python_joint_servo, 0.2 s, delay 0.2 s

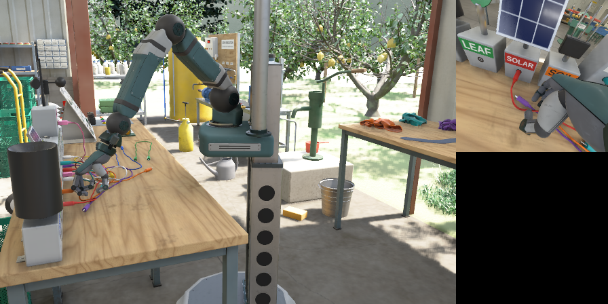R joints -41 38 112 -4 41, 459 395 36, -22 34 -92, 97 15 -18, 13, tips 18 28 107, 17 67 108, 6 44 74. Torso joints 657. Base. Camera 65 1558 482, -1 -97 -25, -100 1 1
arm.servo_j([-0.719, 0.671, 1.962, -0.069, 0.724])
arm.gripper.move(0.013)
arm.move_thumb(0.018, 0.028, 0.107)
arm.move_index(0.017, 0.067, 0.108)
arm.move_middle(0.006, 0.044, 0.074)
torso.move(0.657)
base.move(0.000, 0.000, 0.000)

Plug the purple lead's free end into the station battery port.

arm.servo_j([-0.718, 0.672, 1.972, -0.124, 0.723])
arm.gripper.move(0.012)
arm.move_thumb(0.018, 0.027, 0.107)
arm.move_index(0.017, 0.066, 0.108)
arm.move_middle(0.006, 0.044, 0.075)
